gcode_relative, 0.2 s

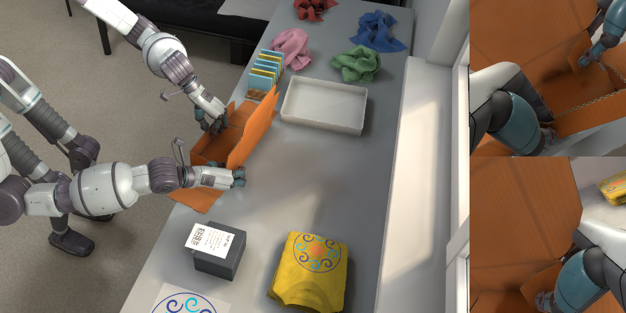R 784 -16 765, 15 81 -56, 98 -18 -1, 26, tips 21 34 153, 30 81 155, 6 78 154. L 666 108 776, 1 -1 -100, -100 1 -1, 0, tips 21 -45 152, 29 -61 154, 7 -65 153. Base. Camera 1067 -850 1830, -21 63 -75, 95 32 0

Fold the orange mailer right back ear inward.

T1 G91 G1 X0.0 Y0.0 Z0.0 A0.0 B0.0 C0.0 S31.3
T1 M100 (thumb) 0.8 -1.5 0.0
T1 M100 (index) 0.0 -1.4 0.3
T1 M100 (middle) -0.1 -0.4 0.9
